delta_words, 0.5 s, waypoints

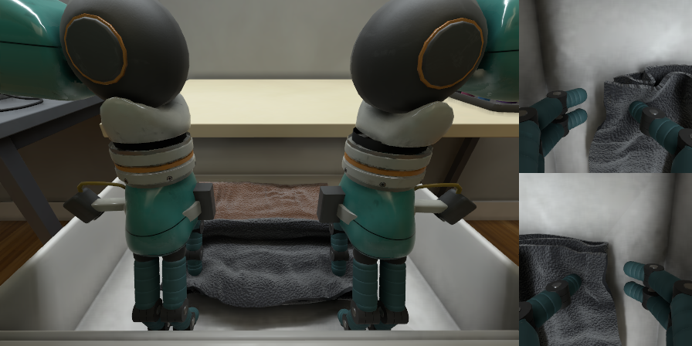R 101 241 153, 1 100 -6, 0 -6 -100, 42, tips 0 -33 146, 12 26 146, -12 26 147. L -82 239 153, 1 100 -6, 0 6 100, 42, tips 0 33 146, 12 -27 147, -12 -26 146. Base. Head 0 30. Camera 928, 0 50 87, 100 0 0

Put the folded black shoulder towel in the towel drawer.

R up 3 away 5 open 2t500502500i500502500m500502500 L up 3 away 4 tipaway 0 open 5t500502500i500498500m500498500 B500500500 E500500
